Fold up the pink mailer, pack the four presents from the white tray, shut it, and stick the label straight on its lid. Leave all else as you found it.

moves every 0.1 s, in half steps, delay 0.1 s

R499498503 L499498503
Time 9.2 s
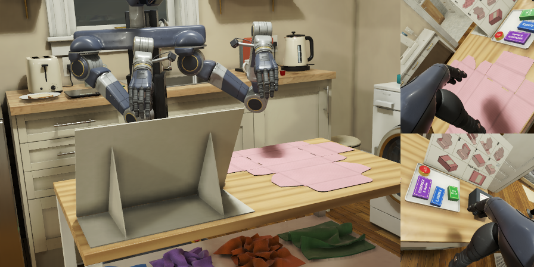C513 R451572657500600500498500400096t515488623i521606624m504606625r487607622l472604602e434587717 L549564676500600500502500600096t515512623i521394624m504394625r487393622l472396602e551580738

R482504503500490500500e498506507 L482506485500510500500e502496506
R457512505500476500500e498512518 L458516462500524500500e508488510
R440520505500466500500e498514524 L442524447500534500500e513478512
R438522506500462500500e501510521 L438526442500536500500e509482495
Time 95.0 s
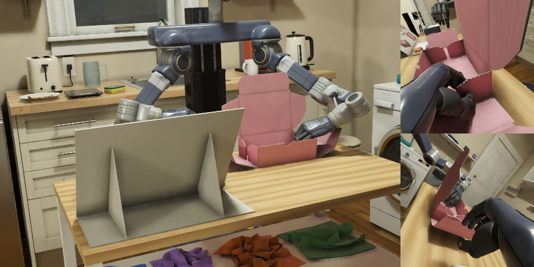C513 R489592646558581512580441508025t515527624i521566626m504567625r488567622l472570609e427590705 L584613676466586539592522533000t518452621i522439623m505440621r488407621l472402606e618576737

hold
hold
R501500504
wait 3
R517538500500504496500t500493500i500507499m500506500r500507500l500506500
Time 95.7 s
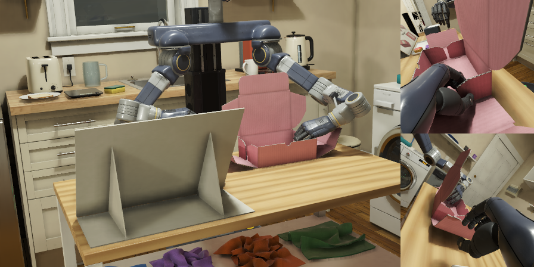C513 R490592647558581513581441508025t515527624i521566626m504567625r488567622l472570609e427590705 L584613676466586539592522533000t518452621i522439623m505440621r488407621l472402606e618576737

R533576503502506493500t500489500i500511499m500511500r500511500l500510500e524536525
R541576506502504495500i500510500l500509500
R542554510502500499500
R548526514503496497500
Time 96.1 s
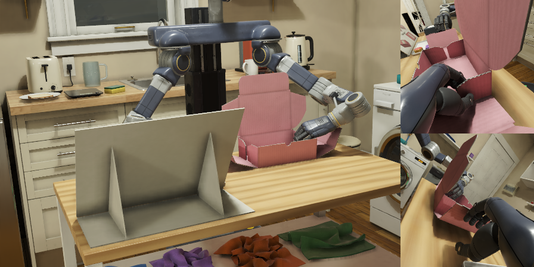C513 R498606648561578512579438506046t515517624i521577625m504578625r488578622l472580609e432597709 L584613676466586539592522533000t518452621i522439623m505440621r488407621l472402605e618576737

R551502515502496493500
R544486514502494493500
R532478511502490495500
R524474508503488497500
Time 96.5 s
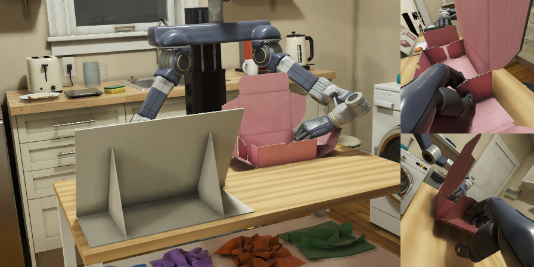C513 R506605650563576516576435508047t515516624i521577626m504578625r488578622l472580609e436599709 L585613676466586539592522533000t518452621i522439623m505440621r488407621l472401605e618576737

R526474507505486496500e500484472
R537476512506484498500e503484469
R546478515504482500500e511486466
R551480517504482500500i501502500e516486464
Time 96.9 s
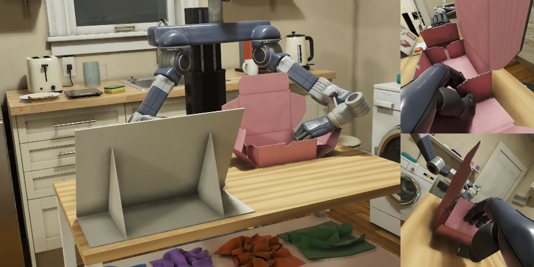C513 R513600653562574526573433514046t515516624i521576625m504578625r488578622l472580609e436596703 L584613676466586539592522533000t518452621i522439623m505440621r488407621l472401605e618576737

R551482515504482500500e519484465
R551492517503484503500e522486466
R551502517504484505500
R551508517504484505500i499499500
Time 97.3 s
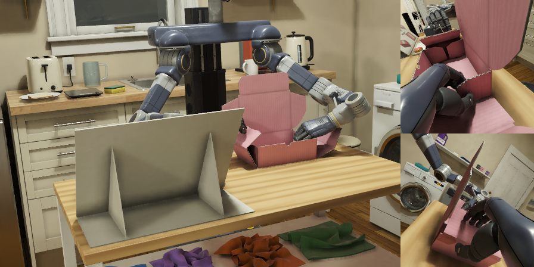C513 R523597657557574536572434521047t515516624i522578626m504577625r488578622l472580609e440592695 L584613676466586539592522533000t518452621i522439623m505440621r488407621l472401605e618576737

R549508518503486507500
R540508515503490518500
R530508512500492528500
R525508510497494533500e507464463
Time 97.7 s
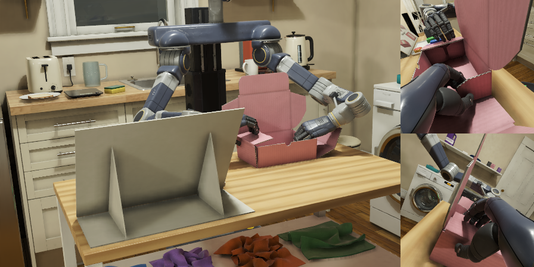C513 R532599660545578543576441527048t515516624i521577625m504579625r488578622l472580609e446590689 L585613676466586539592522533000t518452621i522439623m505440621r488407621l472401605e618576737

R522508509497494533500
R517510506497496533500
R513512506497496533500
R513512506497496533500i500499500l500498500
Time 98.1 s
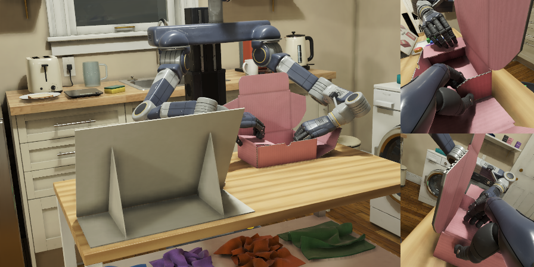C513 R535601661520589542588465532050t516513624i521577625m504578625r488578622l472580609e449580679 L584613676466586539592522533000t518452621i522439623m505440621r488407621l472401605e618576737

R512516504497498533500t500508500i500496500m500498500r500499500l500494500
R510522505498498535500t500509500
R510528503498498535500t500510499e527466475
R508528504500500522500t500510499i500498499
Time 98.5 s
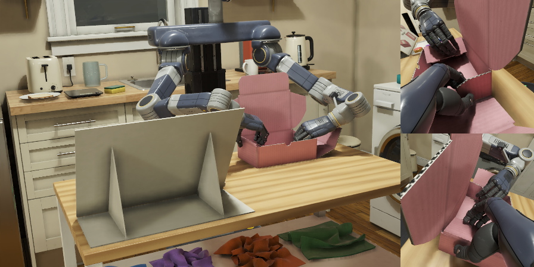C513 R536604661498591541593487534047t516513624i521574625m504577625r488578622l472574609e453575675 L584613676466586539592522533000t518452621i522439623m505440621r488407621l472401605e618576737

R506526504
R504518505500500500500t499508500i500501500
Rt498506500
Rt498505500i500502501m500501500
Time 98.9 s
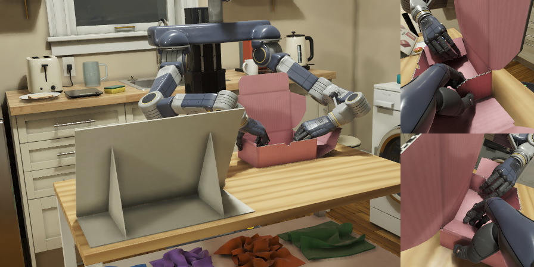C513 R536608661492591540594494534047t517513624i521573625m504576625r488578622l472574609e455573673 L584613676466586539592522533000t518452621i522439623m505440621r488407621l472401605e618576737

R503504503t499504500i500502500
hold
Rt499504500
R496504501501500497500t499513499i500496500m500498500r500499500
R485508499500500496500t500523497i500491499m500495499r500498500
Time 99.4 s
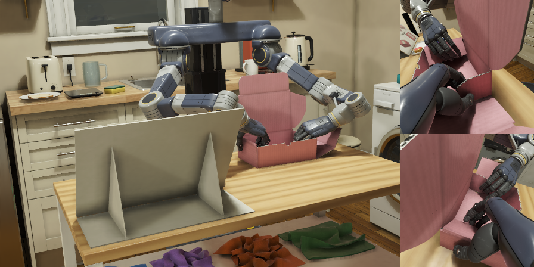C513 R536608662492591540594494534050t517512625i521575625m504577625r488578622l472574609e455573673 L585613676466586539592522533000t518452621i522439623m505440621r488407621l472401605e618576737

R474512499502500495500t500523496
R470514499502500495500t500521495i500491498m500492498r500496499l500497500
R477512500502500495500t501516496i500489497m500490498l500495500
R487508500t501511498i500486497r500497500l500495500
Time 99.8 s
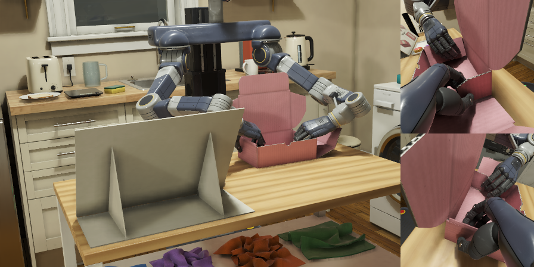C513 R532610661494591541594491534026t516530622i521569625m504572624r488575621l472573609e452575675 L585613676466586539592522533000t518452621i522439623m505440621r488407621l472401605e618576737

Rt501509499i500484496m500492499l500496500
Rt501511497i500483495m500491498r500498500l500499500
R494506502503500497500t501513496i499482494m500490497r500497500l500498500
R492512501507500491500t501515495i499481494m500490497
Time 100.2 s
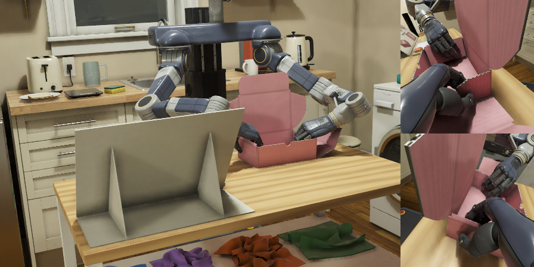C513 R531611661495591541593490534019t517534622i521567625m504569625r488573621l472569609e451576676 L585613676466586539592522533000t518452621i522439623m505440621r488407621l472401605e618576737

R491516499511500489500r500497500
R492518501509498495500t501515495i500481493m501491497r500497500l500498500
R495520504506498500500t500514496i500480493m501491497r500497500
R497522503508498504500
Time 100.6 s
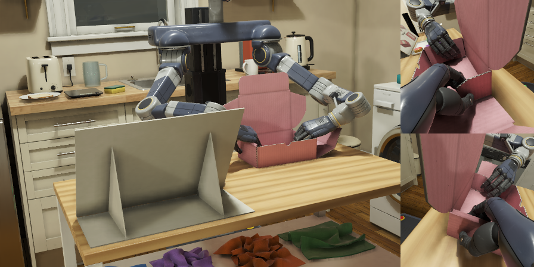C513 R530612660500589546593483534012t518538620i520564624m504565624r488569621l472567609e452578677 L585613676466586539592522533000t518452621i522439623m505440621r488407621l472401605e618576737

R498526505510500503500t501519492i500485495m500493498r500497499l500498500
R496532506510500505500
R495536508513500506500t500521491i499485495r500497500l501498500
R495540508515500507500t500521491r500498500l501498500
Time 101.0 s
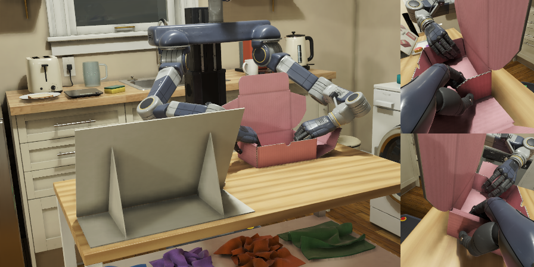C513 R530612660499588547592482535008t519539620i521562624m504562624r488565620l472565609e453577676 L585613676466586539592522533000t518452621i522439623m505440621r488407621l472401605e618576736

R497542510517502506500t500521490i499485494m500495498r500498500 Lm500506497l500498499
R497542510t500522490i500486494r500497500l501498500
hold
Rt500523489i500486494r500497500l501498500 Ll500498499
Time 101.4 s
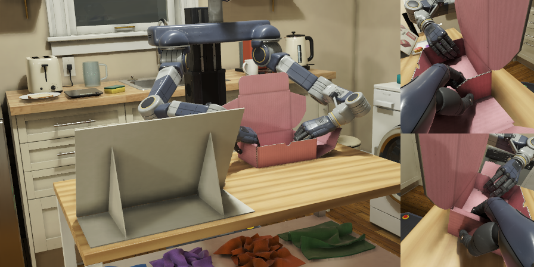C513 R530613660498588547591483538003t519541619i520558624m504558622r488563620l472563609e454577676 L584613676466586539592522533000t518452621i522439623m504440621r488407621l472400605e617576736

R497540510520508507500m501497499r500497499l501500500
Rt501524488i499485494r500497499e506512504
Rt501525487i499485493m500497498r500497499l501502500
Rt501526486i499484493l501501500
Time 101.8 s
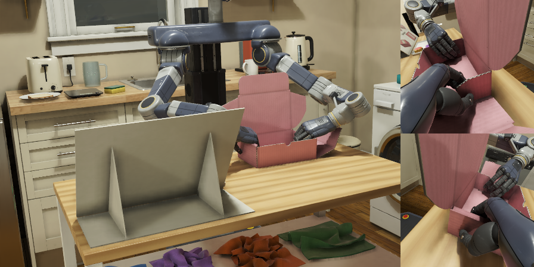C513 R530613660497588547591483538003t519541619i521559624m505558623r488559620l471561609e454576675 L585613676466586539592522533000t518452621i522439623m504440621r488407621l472398604e618576736

Rt501526486l501500500
R497542510522508507500r500499500
R495548510524506508500
R495550510
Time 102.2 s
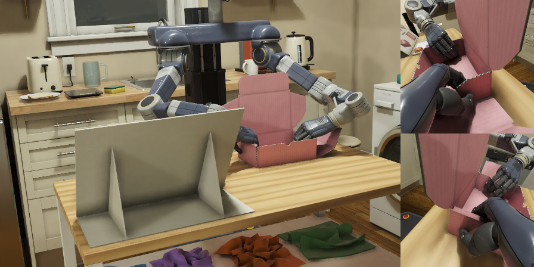C513 R529613660497588547591482538002t519541619i519559624m504558622r488557620l471562609e454576675 L585613676466586539592522533000t518452621i522439623m504440621r488407621l472398604e618576736

Rr500498500
hold
R496548512
Rr500501500
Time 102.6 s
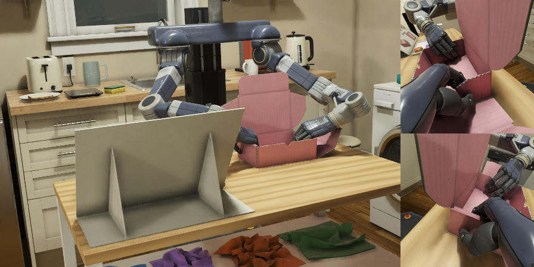C513 R529613660497588547590483539002t520542619i519559624m504559622r488558620l471561609e455576675 L585613676466585539592522533000t517452621i522439623m504440621r488407621l472398604e618576736

Lt500495498i500504499m500503498l500501501
Lt500499500i500501500m500501500l500501500
Rr500498499 Lt500501500i500499500m500499500r500498500l500499499
Lt500503500i500497500m500498500r500497500
Lt500503500i500497500m500497500
Lr500501500
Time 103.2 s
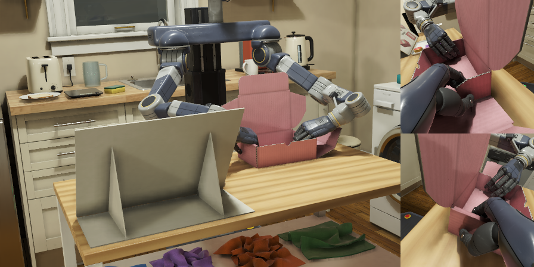C513 R529613660496588547590483539002t520542619i519559624m504559622r488557620l471561609e455576675 L584613676466586539592522533003t517455621i522436624m504437622r488404621l471398603e618576736

Li500501500m500499500r500504500l501499500
Li500503500m500503500r500506500
R495544510 L499496503504500500500i500504500m500504500r500506500
R499538509518512508500 L499460503497498497500r500506500l500498499
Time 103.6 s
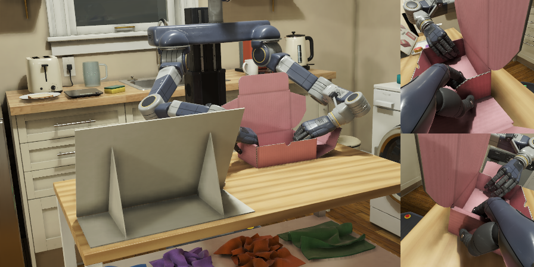C513 R529613660496588547590483539002t520542619i519559624m504559622r488557620l471561609e455576675 L584613677466586539592521533003t518456621i522437624m504438622r488409621l472397603e618576736

R500530506515512505500 L501424502487496494500r500506500l500499499
R500522504512510504500m501495498 L503408503483494494500r500507500l500501500e531482525
R501518504510508503500t500523488 L519416510480494497500r500507500l500503502e533482532
R501516502508506504500 L550432524477490502500t500501500r500507500
